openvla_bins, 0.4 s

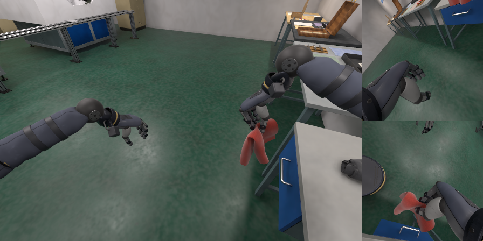R 246 26 519, 34 84 43, -75 -4 66, 4, tips 19 29 125, 22 49 125, 3 48 126, -13 47 121, -28 49 110. L -178 75 636, 1 74 67, -74 45 -49, 42, tips 15 -18 124, 21 -75 126, 4 -75 126, -13 -76 122, -27 -78 109. Base. Head 0 42. Camera 1388, 0 -74 -67

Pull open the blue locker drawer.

128 128 128 128 128 128 0 128 128 128 128 128 128 128 128 128 128 128 128 128 128 128 128 128 128 128 128 128 112 128 128 128 128 128 128 128 128 128 128 128 128 128 128 128 208 128 128 128 128
